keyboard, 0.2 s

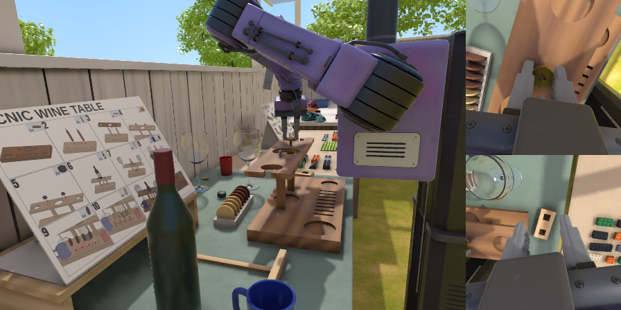R 130 27 1201, -21 98 2, 9 0 100, 40. L 175 177 961, 4 96 27, 99 0 -17, 25. Base. Camera 1153, -1 24 97, 100 5 0

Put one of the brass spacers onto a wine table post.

L> f4 x25
